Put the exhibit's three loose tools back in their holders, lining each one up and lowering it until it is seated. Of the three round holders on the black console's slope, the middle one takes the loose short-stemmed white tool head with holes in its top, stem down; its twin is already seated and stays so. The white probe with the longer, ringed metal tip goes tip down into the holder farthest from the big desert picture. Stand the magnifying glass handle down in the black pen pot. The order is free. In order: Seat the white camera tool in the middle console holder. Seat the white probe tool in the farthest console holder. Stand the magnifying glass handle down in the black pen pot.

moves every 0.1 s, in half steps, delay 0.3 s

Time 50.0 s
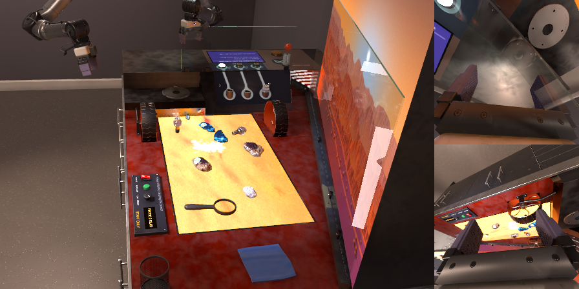C531 R379678688526596488504512599094e305648746 L477675810500600500427500432094e505658881

hold
B500500503
B501500510
B502499519
B502498529
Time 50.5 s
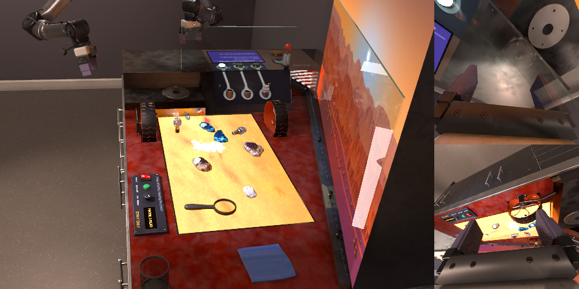C531 R379678688526596488504512599094e305648746 L477675810500600500427500432094e505658881

B503498539
B503498548
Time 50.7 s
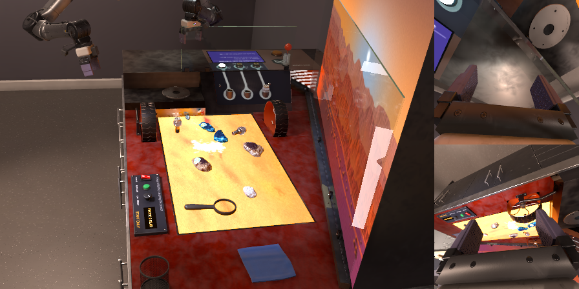C531 R381678688526596488502511599094e306648745 L477675811500600500428500430094e504658882

B504497555
B505496562
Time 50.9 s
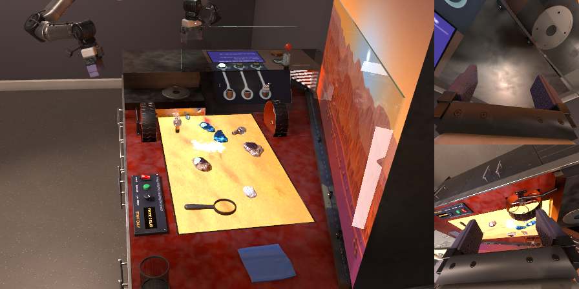C531 R388677686527596490497512599094e310648740 L478675814500600500432500427094e502658885

B505496568
B505495574
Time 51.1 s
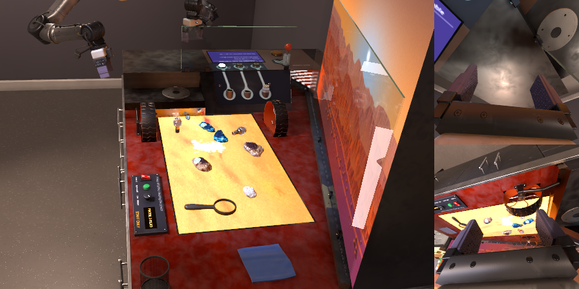C531 R399678685528596492489511599094e316648733 L479675819500600500437500422094e498658892

B505494577
B505494580
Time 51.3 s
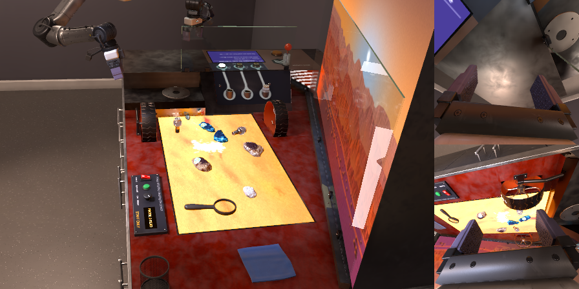C531 R413678684528596494480511597094e325648724 L480675825500600500445500416094e492658899

B505494581
B504494581
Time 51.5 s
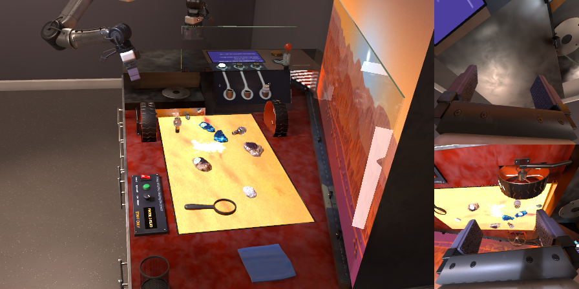C531 R429678684529596498469511594094e337648715 L479675832500600500455500411094e483658907

B504493580
B503493578
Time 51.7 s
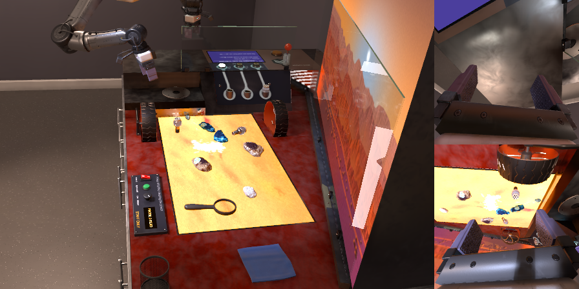C531 R446677687529596501458511590094e351648706 L478675840500600500466500406094e473658914

B503493575
B502494570
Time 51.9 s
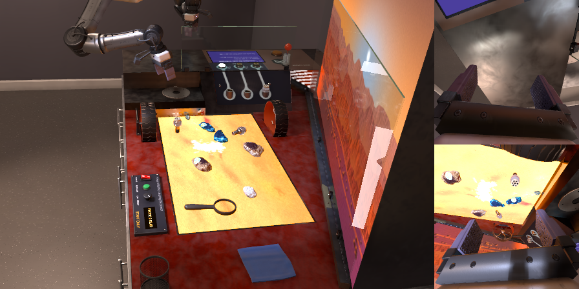C531 R462678692528596505447511584094e365648699 L475675847500600500478500402094e461658921

B501494564
B501495557
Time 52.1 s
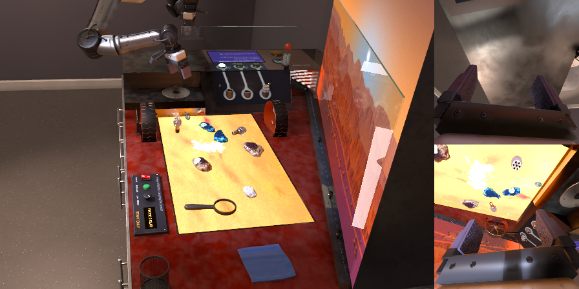C531 R477677697527596508438511577094e380648694 L472675854500600500489500401094e449658925

B502496550
B501496542
